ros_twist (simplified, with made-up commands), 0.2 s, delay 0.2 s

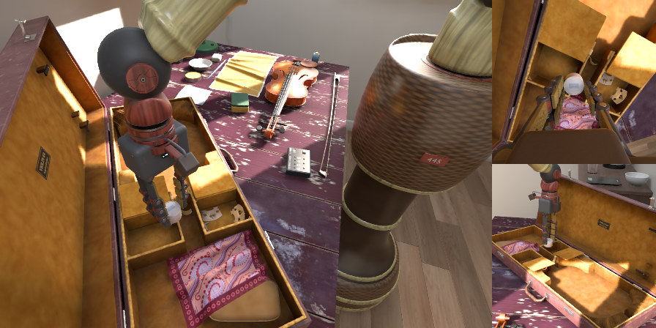R 573 -550 113, -1 1 -100, -92 38 2, 37. Camera 836 -340 525, -71 -18 -68, -30 95 6

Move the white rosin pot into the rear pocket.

twist: {linear: {x: 0.027, y: -0.029, z: -0.030}, angular: {x: 0.01, y: 0.03, z: 0.15}}
gripper: {position: 0.029}
